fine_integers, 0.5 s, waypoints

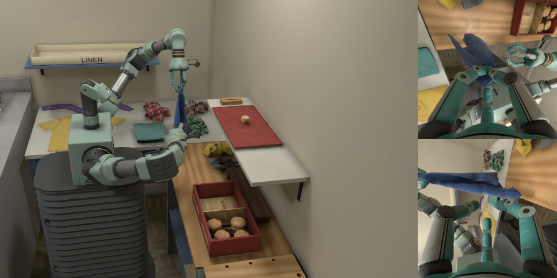R 395 12 258, 18 93 -31, -39 -22 -89, 35, tips 0 -25 147, 22 13 146, -23 13 147. L 434 180 409, 0 -34 -94, 49 -82 30, 0, tips 0 4 148, 6 -5 148, -8 -4 149. Base. Camera 127 -1621 1156, 22 85 -49, 97 -22 4
39475,1210,25841,-18189,5027,1141,3505,0,-2516,14655,2193,1288,14642,-2260,1281,14698,43431,17951,40888,27059,7140,-1287,0,0,360,14766,565,-450,14822,-798,-427,14871,0,0,0

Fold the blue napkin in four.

39848,3197,24873,-17183,7023,546,3422,0,-2486,14659,2225,1336,14636,-2297,1262,14692,43433,17972,40883,27058,7144,-1290,3367,0,-2037,13203,-2386,1379,12365,2313,1344,12371,29,18,8
